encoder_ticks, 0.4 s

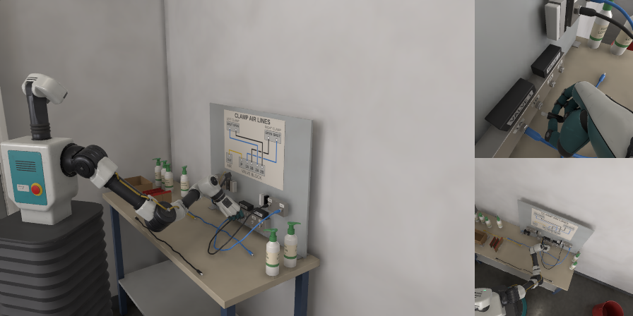R joints 14 43 81 7 -82 128, 457 -628 80, 56 -9 -82, -48 -85 -23, 1, tips 17 35 106, 19 56 108, 7 45 62, -10 43 56, -22 42 51. Torso joints 401. Base. Camera -1163 -1034 809, 94 23 -26, 24 -97 0
2204,2535,2967,2127,1112,3504,1,17,35,106,19,56,108,7,45,62,-10,43,56,-22,42,51,401,0,0,2048

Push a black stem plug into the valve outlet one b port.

2281,2482,2856,2059,1063,3526,0,18,42,103,20,50,105,7,44,63,-10,43,56,-21,42,51,401,0,0,2048
